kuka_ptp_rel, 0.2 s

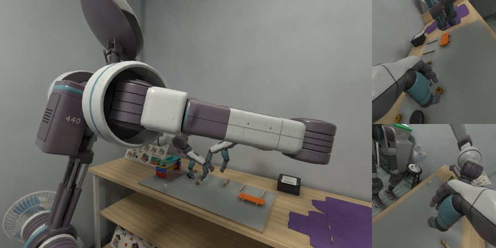R joints 95 51 -87 104 -66 68 112, 594 -135 177, 0 0 -100, -38 93 0, 31, tips 21 32 153, 34 83 155, 9 84 154. L joints 81 44 -85 109 53 -48 21, 640 32 60, 0 0 -100, -64 77 0, 32, tips 21 -32 153, 33 -84 154, 9 -84 154. Torso joints 511. Camera -242 -659 550, 73 67 -14, 68 -73 4

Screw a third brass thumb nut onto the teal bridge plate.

R: GRIP(31.2)
L: PTP_REL {A1 -0.38, A2 -0.11, A3 -0.07, A4 -0.30, A5 -0.35, A6 0.30, A7 -0.05}
L: GRIP(32.3)
